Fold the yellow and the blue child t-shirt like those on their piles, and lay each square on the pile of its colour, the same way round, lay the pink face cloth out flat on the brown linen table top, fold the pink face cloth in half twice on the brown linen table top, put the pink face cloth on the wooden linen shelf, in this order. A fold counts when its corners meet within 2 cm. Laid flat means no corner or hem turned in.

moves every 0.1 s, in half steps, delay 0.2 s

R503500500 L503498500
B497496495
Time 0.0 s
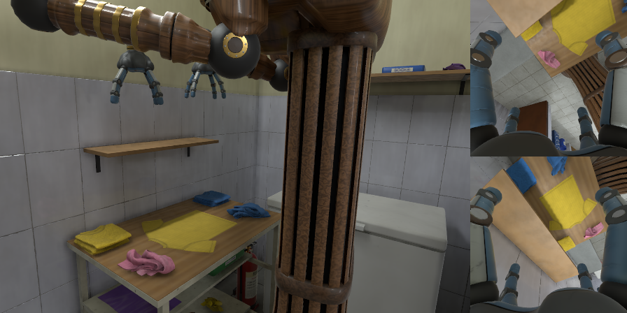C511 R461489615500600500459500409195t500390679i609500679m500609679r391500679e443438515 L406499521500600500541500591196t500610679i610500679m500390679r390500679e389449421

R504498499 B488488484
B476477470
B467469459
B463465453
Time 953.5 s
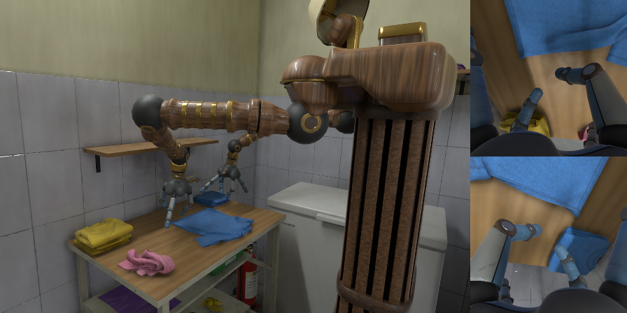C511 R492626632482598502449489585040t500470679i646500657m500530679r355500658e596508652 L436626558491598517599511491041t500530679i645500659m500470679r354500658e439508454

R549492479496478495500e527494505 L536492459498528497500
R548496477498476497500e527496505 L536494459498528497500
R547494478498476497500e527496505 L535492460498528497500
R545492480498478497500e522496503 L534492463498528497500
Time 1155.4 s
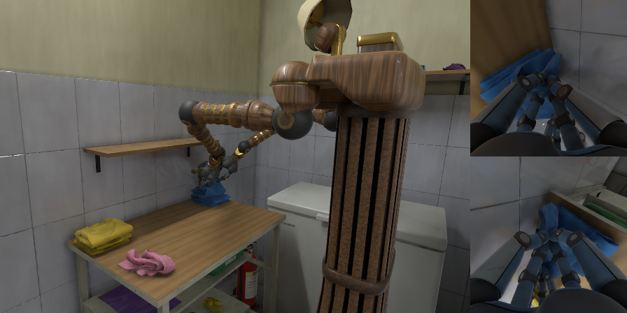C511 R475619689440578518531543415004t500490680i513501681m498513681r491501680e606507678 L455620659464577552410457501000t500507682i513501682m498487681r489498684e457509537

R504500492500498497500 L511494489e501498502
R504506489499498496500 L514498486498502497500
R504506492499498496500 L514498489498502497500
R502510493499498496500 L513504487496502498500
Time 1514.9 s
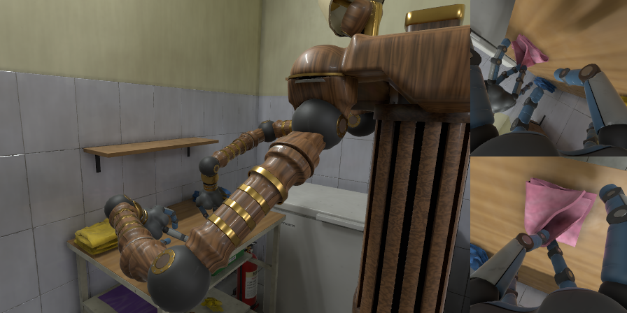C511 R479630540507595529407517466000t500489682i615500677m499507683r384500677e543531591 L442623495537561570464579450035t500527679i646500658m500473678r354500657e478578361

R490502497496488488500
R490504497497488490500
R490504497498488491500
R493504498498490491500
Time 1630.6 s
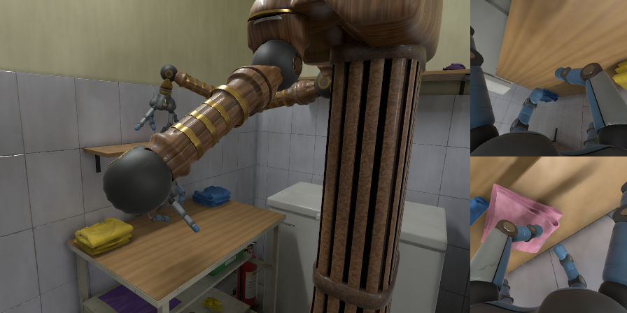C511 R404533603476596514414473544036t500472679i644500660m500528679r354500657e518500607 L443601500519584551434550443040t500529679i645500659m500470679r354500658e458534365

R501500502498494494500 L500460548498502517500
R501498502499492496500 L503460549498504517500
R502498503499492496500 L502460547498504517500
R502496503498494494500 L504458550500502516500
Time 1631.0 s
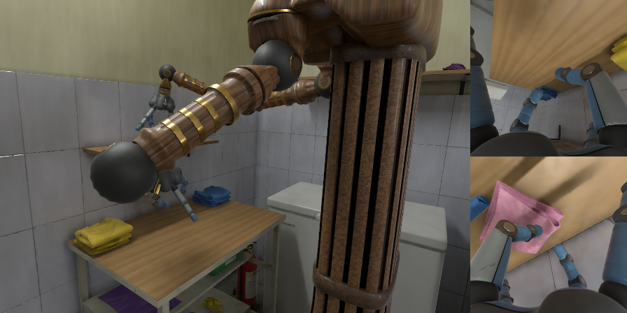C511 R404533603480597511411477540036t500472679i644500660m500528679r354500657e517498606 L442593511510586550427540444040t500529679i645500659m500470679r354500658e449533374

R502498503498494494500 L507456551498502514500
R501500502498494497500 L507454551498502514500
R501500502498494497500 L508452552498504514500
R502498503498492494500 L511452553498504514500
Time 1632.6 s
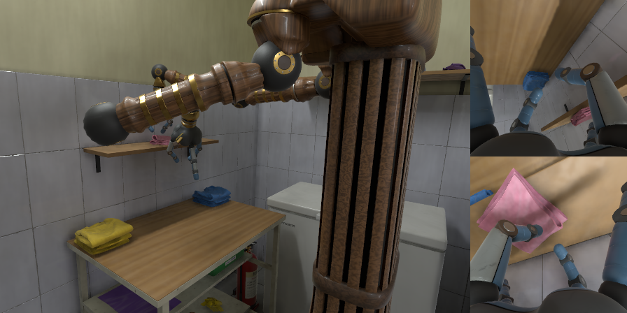C511 R402534605493600503403493521036t500472679i644500660m500528679r354500657e508489598 L445560554479587545414505450040t500529679i645500659m500470679r354500658e421514429

R503500500498496497500 L494498538
R504498502499496496500 L491502537
R503498500499496496500 L490506536501500502500
R503498500500496497500 L488510533
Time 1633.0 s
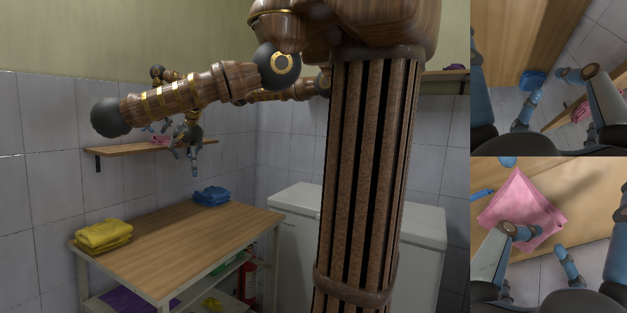C511 R402534605497600501402496518036t500472679i644500660m500528679r354500657e506487596 L443559563475586544413500451040t500529679i645500659m500470679r354500658e421512438

R503498500499496498500 L488510530
R503498500499496498500 L490508529
R503500500500496497500 L491508525
L496506514
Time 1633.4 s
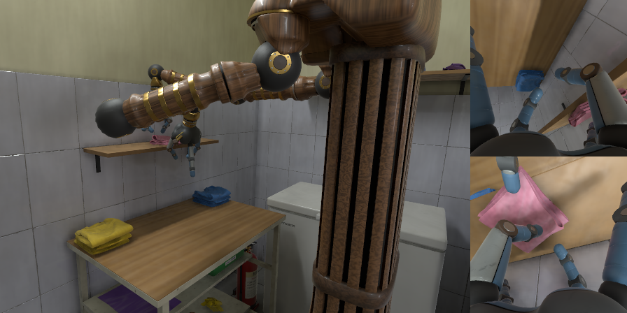C511 R401534605499600500401499514036t500472679i644500660m500528679r354500657e505485594 L439562571475586544413500451040t500529679i645500659m500470679r354500658e421513443

R504498499500500500500 L500500503
R506496498
hold
hold
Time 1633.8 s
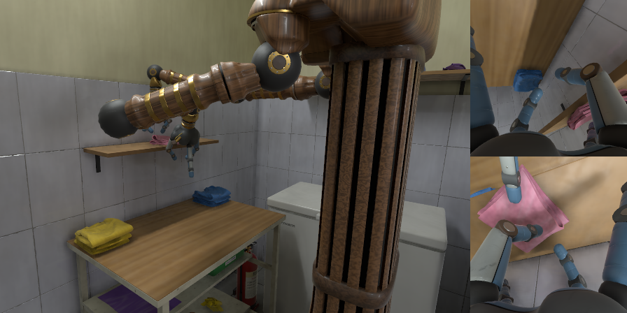C511 R401535606500600500401500513036t500472679i644500660m500528679r354500657e504484593 L438563573475586545413500451040t500529679i645500659m500470679r354500658e421513444

L503502500
L503504500
L503504500
L504504499
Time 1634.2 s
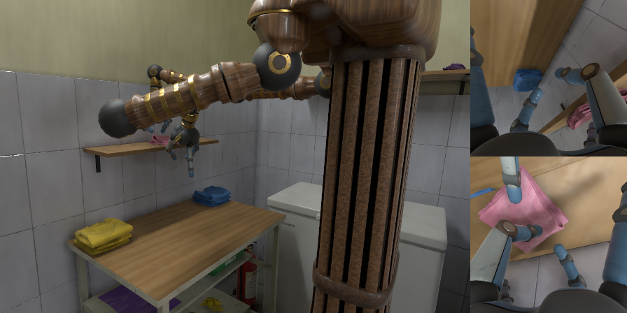C511 R401534606500600500401500513036t500472679i644500660m500528679r354500657e504484593 L438563573475586545413500451040t500529679i645500659m500470679r354500658e422514444

L504504499
hold
L503502500
L503504500
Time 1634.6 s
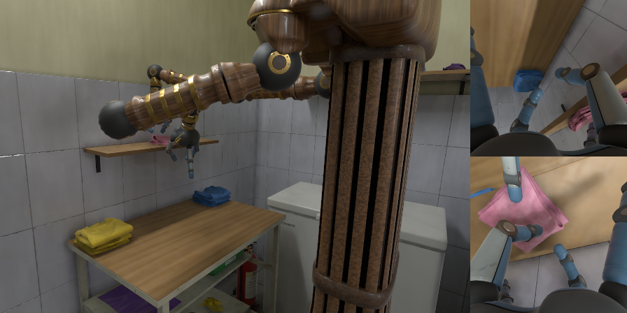C511 R401534606500600500401500513036t500472679i644500660m500528679r354500657e504484593 L438564573475586545413500451040t500529679i645500659m500470679r354500658e422514444

L503504500
L502502499
L503502498
L504502499
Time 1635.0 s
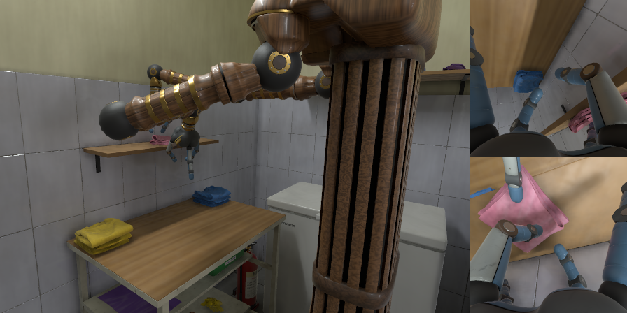C511 R401534606500600500401500513036t500472679i644500660m500528679r354500657e504484593 L438565573475586545413500451040t500529679i645500659m500470679r354500658e422515444

L503504500
L503504500
L503502500
L503502500
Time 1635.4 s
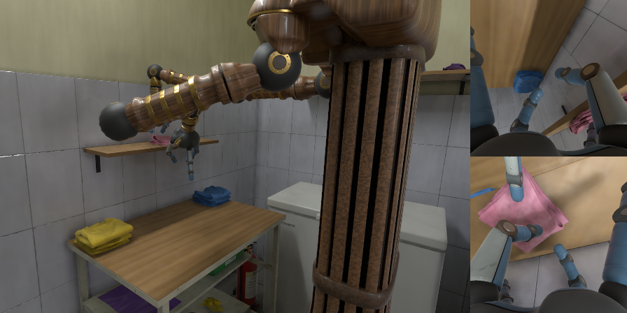C511 R401534606500600500401500513036t500472679i644500660m500528679r354500657e504484593 L438566573475586545413500451040t500529679i645500659m500470679r354500658e422515444

L503502500e498496501
L504502499
L504504499
hold
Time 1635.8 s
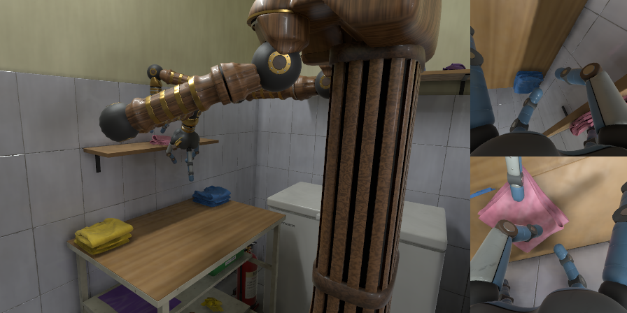C511 R401534606500600500401500513036t500472679i644500660m500528679r354500657e504484593 L438567573475586545413500451040t500529679i645500659m500470679r354500657e422515444

L502504499
L503504500
L503504500
hold
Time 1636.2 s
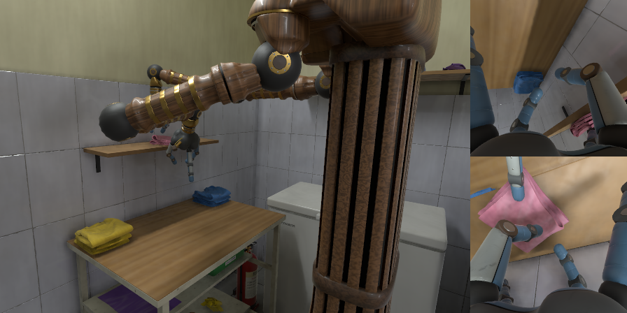C511 R401534606500600500401500513036t500472679i644500660m500528679r354500657e504484593 L438568573475586545413500451040t500529679i645500659m500470679r353500657e422516444

hold
L503500500r502500502
hold
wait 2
Lr503499503
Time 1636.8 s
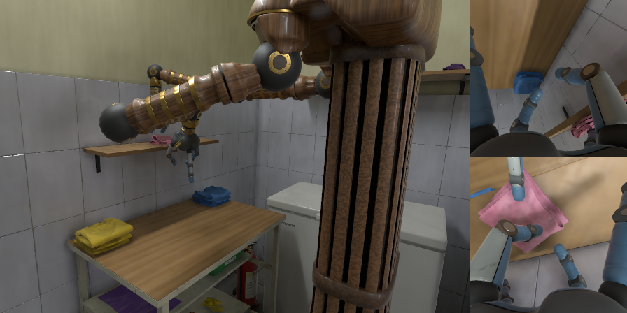C511 R401534606500600500401500513036t500472679i644500660m500528679r354500657e504484593 L438569573475586545413500451040t500529679i645500659m500470679r353500657e422516444

L502500499
hold
L503500500
hold
Lr503500502
hold
R504500499
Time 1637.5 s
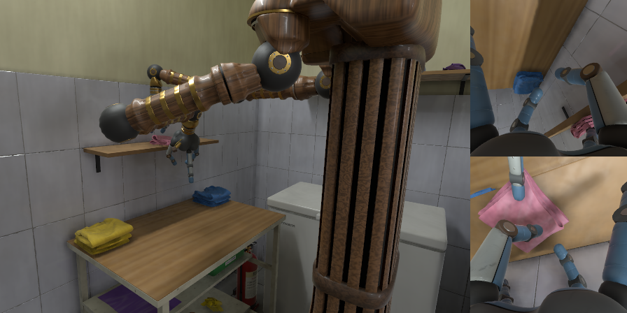C511 R401534605500600500401500513036t500472679i644500660m500528679r354500657e504484593 L438569573474585545413500451040t500529679i645500659m500470679r354499657e422516443

R504504499 Lr503501503
R506506498
R506508498 L503502500
R506510498 Lr504500503
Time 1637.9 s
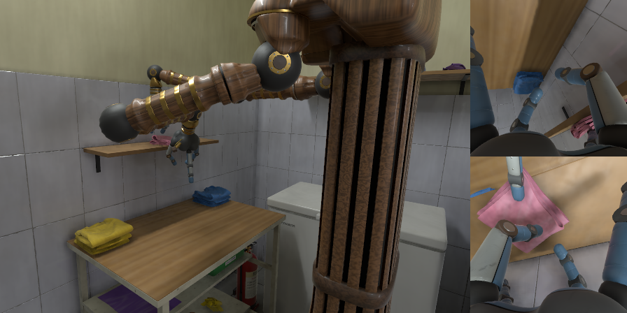C511 R401535605500600500401500513036t500472679i644500660m500528679r354500657e504485593 L438569573475586545413500451040t500529679i645500659m500470679r353500657e422516444

R504512499 Lr504500503
R506512501
R507514499
R506512498 L503502498r505500504
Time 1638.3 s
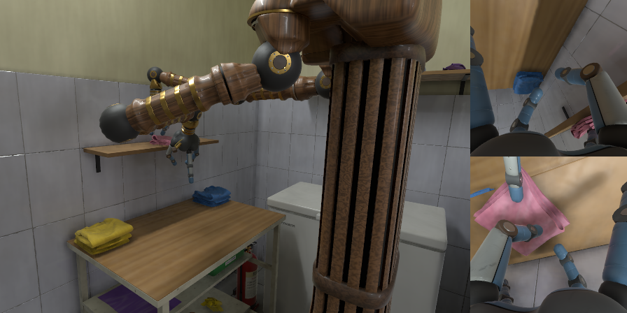C511 R401538605500600500401500513036t500472679i644500660m500528679r354500657e504487593 L438569574474585545413500451040t500529679i645500659m500470679r353500657e422516444

R504510499
R504510499
R506510498 Lr505500505
R506510498 L503502500
